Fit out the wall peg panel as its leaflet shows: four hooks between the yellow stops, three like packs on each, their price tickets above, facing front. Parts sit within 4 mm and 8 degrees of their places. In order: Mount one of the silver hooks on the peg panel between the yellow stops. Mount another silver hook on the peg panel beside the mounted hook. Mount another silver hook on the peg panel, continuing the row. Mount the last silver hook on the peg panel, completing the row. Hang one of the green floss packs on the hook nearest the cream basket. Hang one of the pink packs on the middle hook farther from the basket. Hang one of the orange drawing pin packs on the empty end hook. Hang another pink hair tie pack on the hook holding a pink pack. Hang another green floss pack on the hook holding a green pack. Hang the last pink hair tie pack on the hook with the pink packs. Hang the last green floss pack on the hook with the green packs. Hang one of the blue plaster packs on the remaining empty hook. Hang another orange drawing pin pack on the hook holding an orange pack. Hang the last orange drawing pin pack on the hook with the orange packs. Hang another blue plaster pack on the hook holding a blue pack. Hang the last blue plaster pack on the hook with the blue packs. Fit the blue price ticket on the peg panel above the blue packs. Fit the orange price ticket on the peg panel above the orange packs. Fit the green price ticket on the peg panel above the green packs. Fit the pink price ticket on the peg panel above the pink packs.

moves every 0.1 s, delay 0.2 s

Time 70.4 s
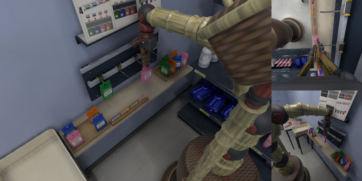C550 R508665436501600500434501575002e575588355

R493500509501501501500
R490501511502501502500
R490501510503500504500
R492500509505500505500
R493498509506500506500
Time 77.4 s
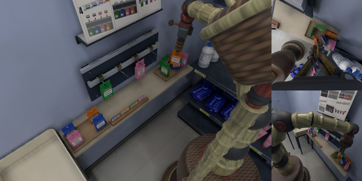C550 R561675480494599510533493594002e587592372

R509470484504482502500
R504474484503481501500
R496481484502481499500
R490488483501482498500
R483495482499482497500
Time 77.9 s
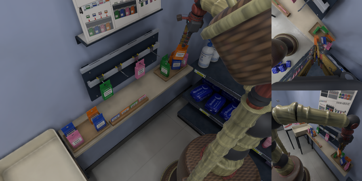C550 R564660471487598516500484599002e591587358

R477500481498482496500
R473505481497482495500
R471507480497482495500
R471507481497482495500
R471507481497483495500
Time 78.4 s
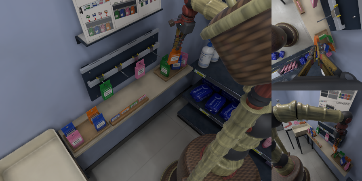C550 R552660463490599508465489593002e589586356

R472507481497483495500
R474507483497484495500
R477505492498488497500
R482502500499493499500
R491500503499497500500
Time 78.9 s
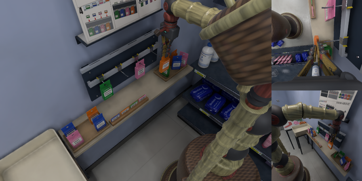C550 R535664454499600501438499578002e583587359

hold
hold
R502497498
hold
hold
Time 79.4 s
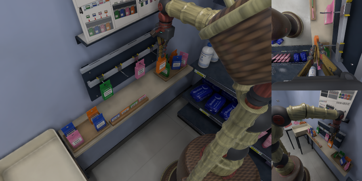C550 R531665456499600499434500575002e580589362

R496500505
R491500510501501501500
R488502513503501503500
R488501513505500505500
R489499512506500506500
